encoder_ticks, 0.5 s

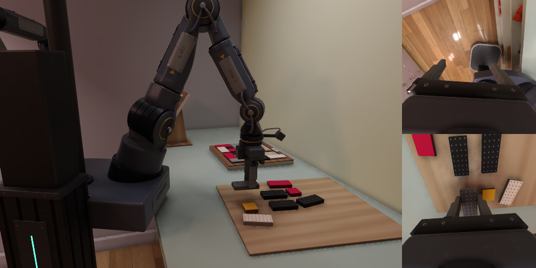R joints 22 13 -63 126 20 29 -25, 109 -493 76, 0 0 -100, -96 -28 0, 38. L joints 1 -4 3 106 -20 80 6, 338 286 315, 0 0 -100, 0 -100 0, 110. Torso joints 523. Base. Camera -725 -455 436, 96 13 -25, 14 -99 -1
2299,2199,1327,3483,2273,2377,1768,38,2060,1998,2081,3249,1819,2961,2111,110,523,0,0,2048

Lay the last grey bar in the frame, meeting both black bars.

2299,2199,1326,3483,2273,2377,1768,32,2061,1997,2081,3249,1820,2961,2111,110,523,93,41,2048
